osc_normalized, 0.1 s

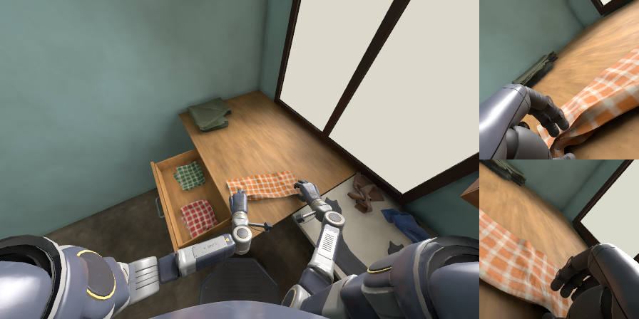R 471 -287 786, 47 8 -88, 87 15 48, 27, tips 15 26 124, 21 68 125, 4 67 125, -12 68 122, -27 69 110. L 424 -9 786, 47 3 -88, -88 -5 -47, 26, tips 15 -26 124, 23 -68 125, 6 -68 125, -10 -40 66, -22 -39 60. Base. Head 0 52. Camera 107 0 1507, 62 0 -79, 0 -100 0

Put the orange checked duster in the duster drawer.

[-0.028, -0.001, -0.002, -0.001, 0.029, -0.001, 0.44, 0.000, 0.000, 0.000, 0.000, 0.000, 0.000, 0.000, 0.000, 0.000, 0.000, 0.000, 0.000, 0.000, 0.000, 0.000, -0.029, -0.008, 0.001, -0.005, 0.041, 0.000, 0.45, 0.000, 0.000, 0.000, 0.000, 0.000, 0.000, 0.000, 0.000, 0.000, 0.000, 0.000, 0.000, 0.000, 0.000, 0.000, 0.000, 0.000, 0.000, 0.000, 0.000]
